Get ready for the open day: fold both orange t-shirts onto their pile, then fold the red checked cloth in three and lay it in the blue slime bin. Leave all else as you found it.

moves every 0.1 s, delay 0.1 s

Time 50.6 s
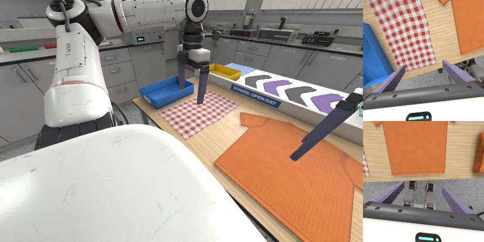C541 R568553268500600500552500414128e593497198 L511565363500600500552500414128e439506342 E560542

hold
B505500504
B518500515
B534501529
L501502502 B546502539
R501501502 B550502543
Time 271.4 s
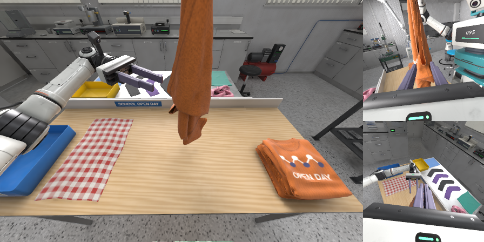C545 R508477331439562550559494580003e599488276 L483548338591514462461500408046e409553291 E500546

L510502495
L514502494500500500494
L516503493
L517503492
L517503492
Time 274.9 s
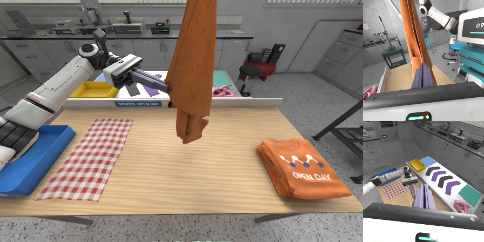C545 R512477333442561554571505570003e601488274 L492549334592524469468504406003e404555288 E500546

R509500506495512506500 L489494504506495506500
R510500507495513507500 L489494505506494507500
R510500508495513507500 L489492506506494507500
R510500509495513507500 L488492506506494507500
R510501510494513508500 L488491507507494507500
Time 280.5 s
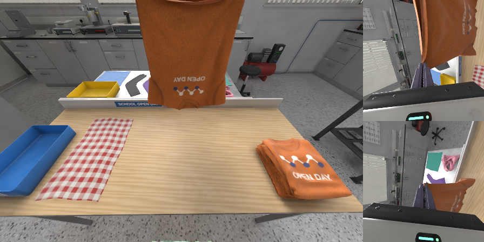C545 R550497384498557582502582443003e597490279 L471497383499557582501582443003e422498288 E500546

hold
hold
hold
hold
hold
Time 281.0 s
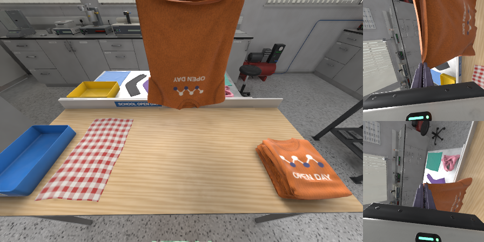C545 R550497384498557582502582443003e597490279 L471497383499557582501582443003e422498288 E500546

hold
hold
hold
hold
hold
hold
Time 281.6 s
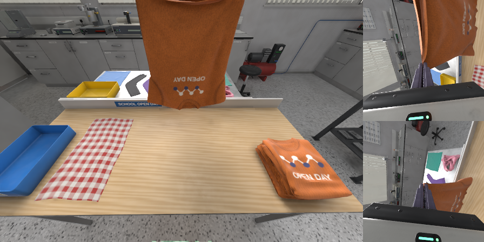C545 R550497384498557582502582443003e597490279 L471497383499557582501582443003e422498288 E500546

hold
hold
hold
hold
hold
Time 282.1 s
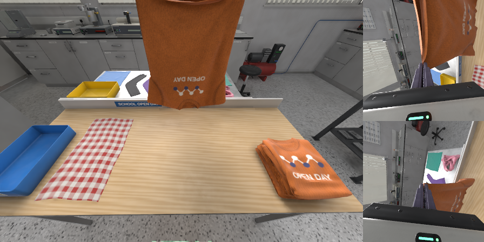C545 R550497384498557582502582443003e597490279 L471497383499557582501582443003e422498288 E500546

hold
hold
hold
hold
hold
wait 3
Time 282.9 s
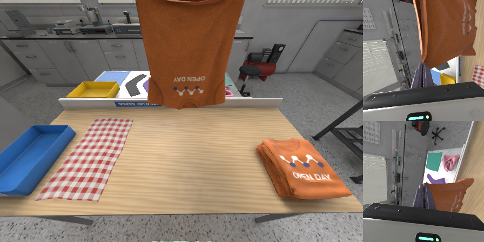C545 R550497384498557582502582443003e597490279 L471497383499557582501582443003e422498288 E500546

hold
hold
hold
hold
hold
R499500502 L499500501
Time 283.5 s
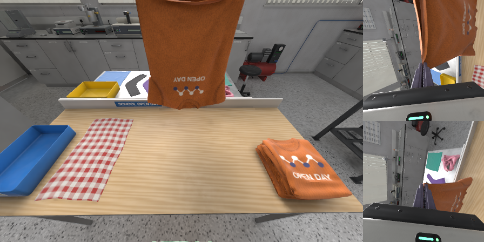C545 R550497384498557582502582443003e597490279 L471497383499557582501582443003e422498288 E500546

R496502509 L496503509
R492506517501501501500 L493506518501500500500
R491509521502501501500 L492509521
R492511519502500500500 L492511519502499500500
R495513513502500500500 L495513514
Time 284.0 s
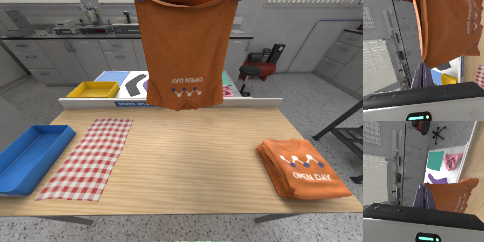C545 R547500392499556583501583444003e593491282 L468500390499557582501582443003e423500289 E500546

R497516509 L497517509
R499523505499500500500 L499522505500500500500
R500528502498500500500 L500527502498500500500
R500529499497500500500 L500528498497500500500
R500526494496500501500 L500527493496500500500e491507500
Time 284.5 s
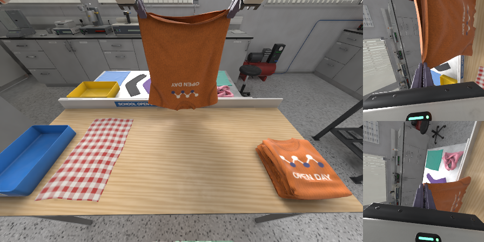C545 R545512395499557582501582443003e593496285 L467512394499557582501582443003e420506291 E500546

R500525484495500500500 L499525484495500500500
R500524475494500500500 L500523475494500500500
R501523471493500500500 L500524471493500500500
R501524471493500500500 L500524471493500500500
R500526472492501500500 L500526472492500500500
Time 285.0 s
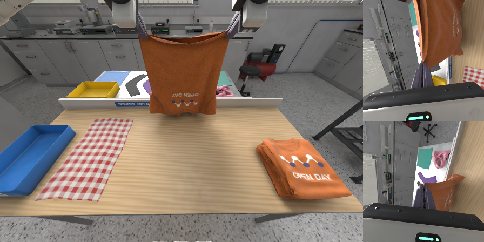C545 R545526384499564576501576436003e600498283 L467526383499565576501576435003e413510290 E500546

R499527472491500500500e509500494 L501527472491500500500
R500528472491500500500 L500527472491500500500
R500528471491500500500 L500528471491500500500
R500529470491500500500 L500529471491500500500e491504496
R500529470491500500500 L500529470491500500500
